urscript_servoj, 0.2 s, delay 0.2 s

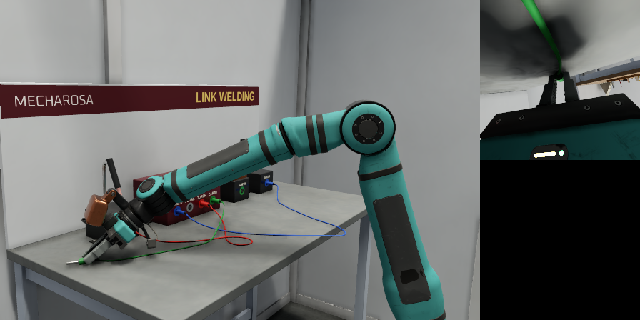R joints -35 12 104 57 32 -77, 681 560 17, 26 73 -63, -94 34 0, 15. Base. Camera -324 1033 452, 70 -69 -17, -70 -71 2
servoj([-0.6144, 0.2173, 1.8066, 1.0012, 0.5594, -1.3433])
rq_move(221)
set_base([0.000, 0.000, 0.0000])

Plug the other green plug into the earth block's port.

servoj([-0.6144, 0.2113, 1.7941, 0.9767, 0.5697, -1.3146])
rq_move(255)
set_base([0.000, 0.000, 0.0001])
